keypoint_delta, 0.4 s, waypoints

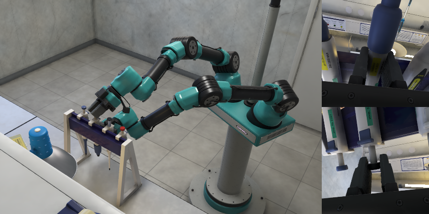R -230 778 1068, -68 57 -45, 55 0 -84, 18. L -227 917 1071, -58 0 -82, 82 0 -58, 24. Camera 1118, 2 57 82, 100 -4 0

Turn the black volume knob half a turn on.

R480500521546500438535500476 L499500501482500512521500485
